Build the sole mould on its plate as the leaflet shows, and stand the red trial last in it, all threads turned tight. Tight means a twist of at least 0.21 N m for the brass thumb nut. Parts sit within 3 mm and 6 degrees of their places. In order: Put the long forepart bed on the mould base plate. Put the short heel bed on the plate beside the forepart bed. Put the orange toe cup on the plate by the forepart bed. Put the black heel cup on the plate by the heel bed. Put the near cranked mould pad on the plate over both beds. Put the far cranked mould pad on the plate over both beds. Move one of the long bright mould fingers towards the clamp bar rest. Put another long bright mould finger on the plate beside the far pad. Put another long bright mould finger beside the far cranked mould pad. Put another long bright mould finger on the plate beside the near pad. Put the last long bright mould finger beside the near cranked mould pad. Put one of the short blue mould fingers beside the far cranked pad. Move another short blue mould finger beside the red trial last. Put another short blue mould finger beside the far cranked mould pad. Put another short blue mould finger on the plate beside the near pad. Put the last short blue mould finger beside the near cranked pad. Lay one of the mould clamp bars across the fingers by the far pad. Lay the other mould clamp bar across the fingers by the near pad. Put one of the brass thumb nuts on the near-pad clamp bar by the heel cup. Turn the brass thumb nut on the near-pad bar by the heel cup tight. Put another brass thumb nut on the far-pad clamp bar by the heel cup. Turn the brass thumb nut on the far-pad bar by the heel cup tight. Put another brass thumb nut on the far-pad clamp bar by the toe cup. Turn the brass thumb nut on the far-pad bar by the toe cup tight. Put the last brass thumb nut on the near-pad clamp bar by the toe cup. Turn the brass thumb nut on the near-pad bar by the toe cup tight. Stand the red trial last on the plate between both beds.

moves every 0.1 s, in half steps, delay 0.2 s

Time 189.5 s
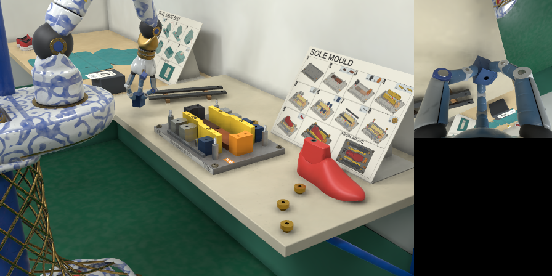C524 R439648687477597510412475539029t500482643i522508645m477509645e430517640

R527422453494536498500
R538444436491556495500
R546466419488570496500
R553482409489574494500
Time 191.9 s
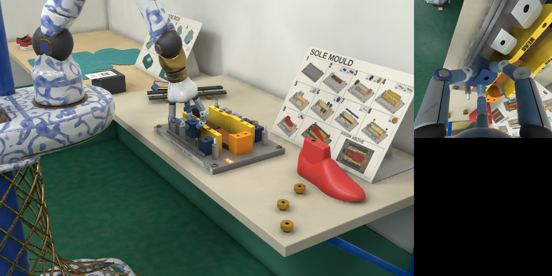C524 R487647604522597513583475550028t500482643i522508645m477510645e434516606

R504506508
R508516516
R507520513
R503518505
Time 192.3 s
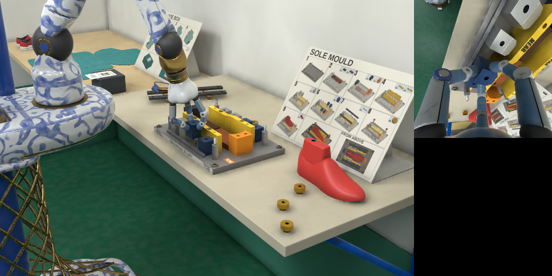C524 R488649605522597513583475550028t500482643i522509645m477510645e436517606

R500516500t500512494i468491482
R499518502
R499518502m533490481
R499516502
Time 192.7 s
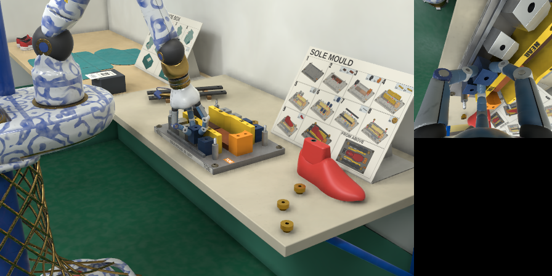C524 R488654606522597513583475550029t500482643i522509645m477510645e440520603

R497508500
R497502500
hold
hold
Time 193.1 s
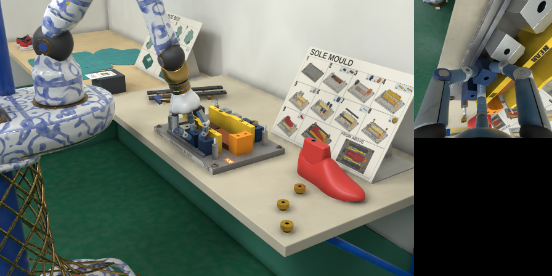C524 R488656606522597513583475550028t500482643i522509645m477510645e441521601

R499500502t500509496i475492487m526492487
Rt500503499i491497497m509497497
R500498500t500499500i501500500m500501500
Rt500499500i501501500m499501500
Rt500498500i501501500m499501500
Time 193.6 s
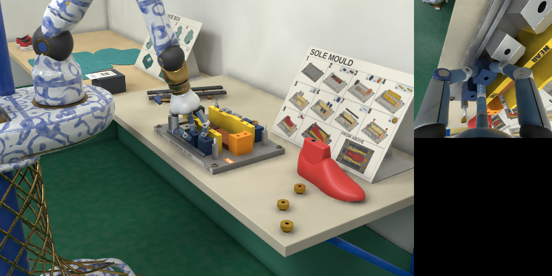C524 R488656606522597513583474550031t500481643i523509645m475510646e441521601

Rt500498500i502501500m499501500
Rt500497500i503502500m498502500
Rm498502500
Ri503502500m497502500
Ri503502500
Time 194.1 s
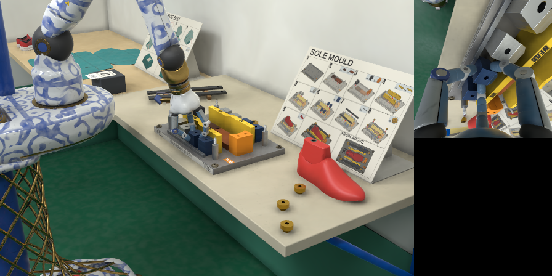C524 R488656606522597513583474550036t500477643i524510645m474512646e441521601

Ri504502500
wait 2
R499480504m497501500
R498458509t500497500i506503501m496502500
R497442523498500499500t500494502i503503502m499502501
R497434543497496500500t500492503i501503502m501502501
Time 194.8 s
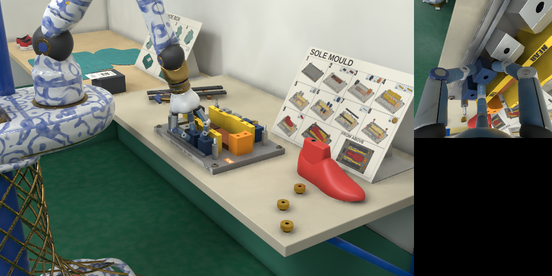C524 R488653607522597513583474550040t500477643i527512645m471513646e438518604

R495444575493484502500m501502501
R492460601489472501500t500496501i499502500
R492478618486464502500i499501500
R493490626485462503500t500498500m500501500
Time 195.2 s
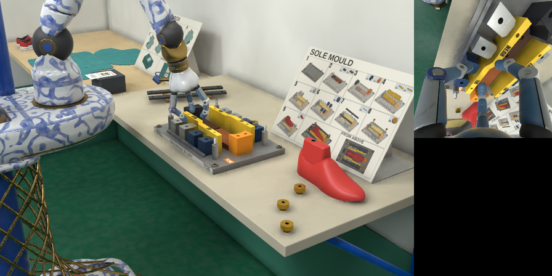C524 R487641619521597511578476557049t500469646i529515647m471515647e428512619

R492498628486462505500e490510581
R492500628488462503500
R490500629488462503500
R490500629488462506500
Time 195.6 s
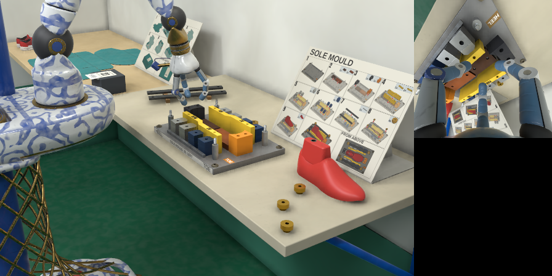C524 R486639646516599506559486579050t500467646i529516647m471516647e425514636

R490500627488462506500
R490500627489462504500
R490500627491462505500
R490500629491460508500
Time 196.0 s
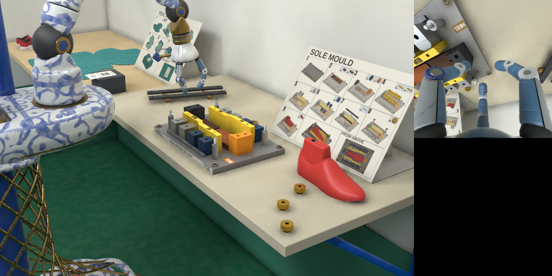C524 R484639674512599499534497594050t500467646i529516647m471516647e424520651

R492500628491460508500
R491502625491462508500
R491512622494462508500
R492524618494464508500e517580566
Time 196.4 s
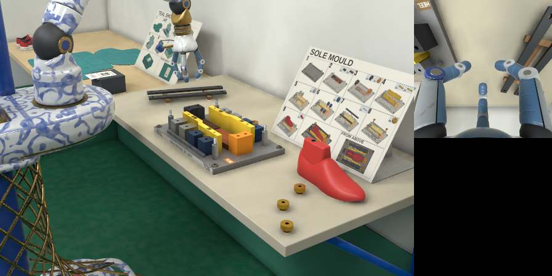C524 R482639702506600494505506600050t500467646i529516647m471516647e427531665

R494542592496476505500
R494558566499486502500
R499558537502494501500
R500550516
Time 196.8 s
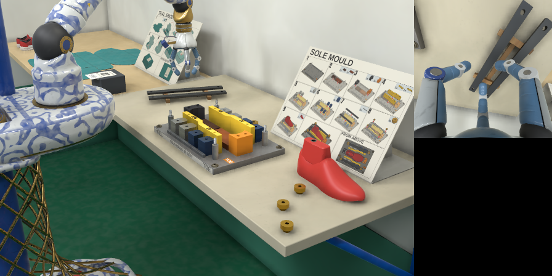C524 R480646725503599489482511598050t500467646i529516647m471517647e431548678

R502528504
hold
hold
hold
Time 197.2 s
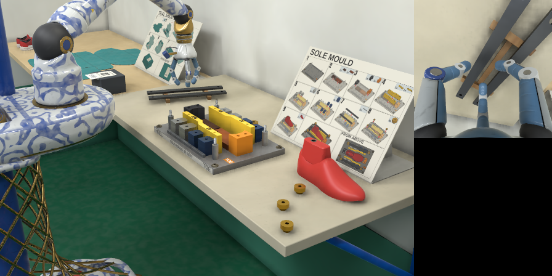C524 R480654729502599490481511598050t500467646i529516647m471517647e432553680

hold
R501516498
R501534498
R503542500
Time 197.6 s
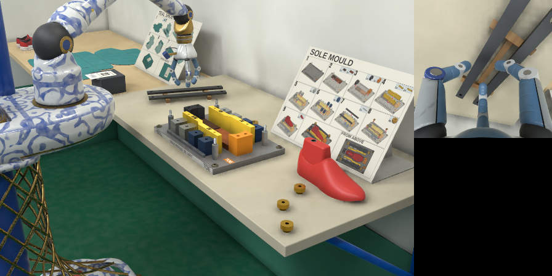C524 R480655729502599490481510598050t500467646i529516647m471517647e433554680

R500542500t500502500i497499500m503499500
R500532500t500507500i493496500m507496500
R500522500t500511500i489494500m510494500
Ri493496500m507496500
